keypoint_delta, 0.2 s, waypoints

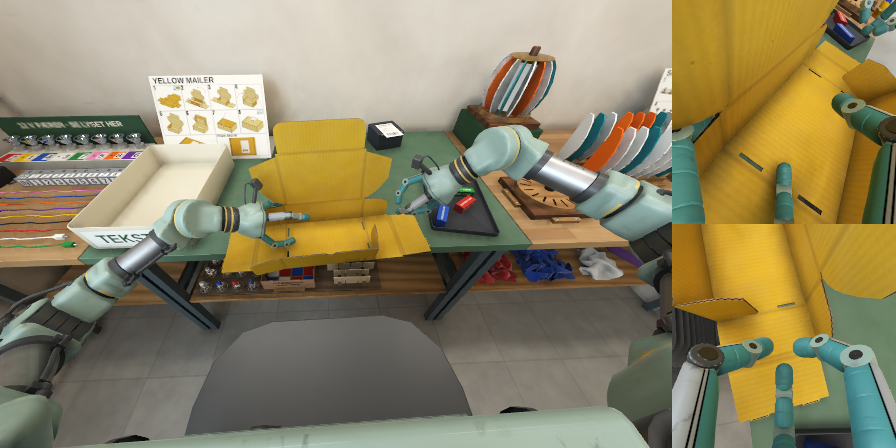R 174 407 430, -60 79 15, 50 22 84, 22, tips 0 -20 144, 16 9 144, -16 9 144. L -115 449 419, 79 47 40, 61 -69 -39, 98, tips 0 58 147, 50 -29 147, -48 -28 147. Base. Camera 1329, 0 74 67, 100 0 0

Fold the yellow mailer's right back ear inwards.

R533536506461453545486472544t500496502i506503503m494503503 L498510499513487489484516508i498504500m473471490 B500500500
